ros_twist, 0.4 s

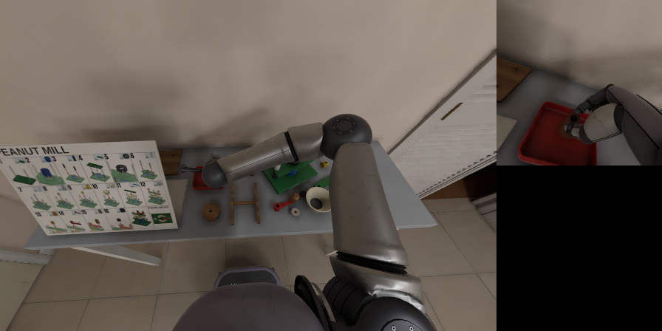R 479 124 71, 14 45 -88, 96 -28 1, 6, tips 13 26 104, 13 52 105, 6 38 52, -9 35 47. Base. Head -4 54. Camera 124 -6 574, 59 -4 -81, -7 -100 0

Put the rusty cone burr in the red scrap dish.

twist: {linear: {x: 0.001, y: 0.003, z: -0.073}, angular: {x: 0.00, y: 0.00, z: 0.00}}
gripper: {position: 0.000}
thumb: {thumb_x: 0.000, thumb_y: 0.000, thumb_z: 0.000}
index: {index_x: 0.000, index_y: 0.000, index_z: 0.000}
middle: {middle_x: 0.000, middle_y: 0.000, middle_z: 0.000}
ring: {ring_x: 0.000, ring_y: 0.000, ring_z: 0.000}
cmd_vel: {linear: {x: 0.000, y: 0.000}, angular: {z: 0.000}}
head: {pan: 0.00, tilt: 0.00}
